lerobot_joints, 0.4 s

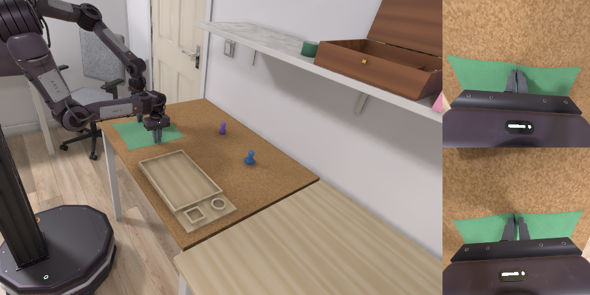R joints 12 -3 -13 75 -8 -87 -68, 502 -113 14, 0 0 -100, -100 1 0, 10. L joints 78 13 -126 67 -50 3 58, 505 108 14, 0 0 -100, 100 -1 0, 3. Torso joints 829. Base. Camera 51 -1122 709, 54 64 -54, 80 -58 11
{"right_j1.pos": 12.3, "right_j2.pos": -2.7, "right_j3.pos": -13.1, "right_j4.pos": 74.7, "right_j5.pos": -7.8, "right_j6.pos": -87.0, "right_j7.pos": -68.2, "right_grip.pos": 9, "left_j1.pos": 78.4, "left_j2.pos": 13.2, "left_j3.pos": -125.5, "left_j4.pos": 67.2, "left_j5.pos": -50.4, "left_j6.pos": 2.8, "left_j7.pos": 58.1, "left_grip.pos": 2, "t1.pos": 828.7, "forward.pos": 0.0, "left.pos": 0.0, "turn_left.pos": 0.0}

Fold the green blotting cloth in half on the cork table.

{"right_j1.pos": 12.2, "right_j2.pos": -2.7, "right_j3.pos": -13.0, "right_j4.pos": 75.8, "right_j5.pos": -7.9, "right_j6.pos": -87.5, "right_j7.pos": -68.1, "right_grip.pos": 4, "left_j1.pos": 79.1, "left_j2.pos": 13.9, "left_j3.pos": -125.3, "left_j4.pos": 68.7, "left_j5.pos": -50.6, "left_j6.pos": 1.9, "left_j7.pos": 58.4, "left_grip.pos": 5, "t1.pos": 828.4, "forward.pos": -0.1, "left.pos": 0.0, "turn_left.pos": 0.0}
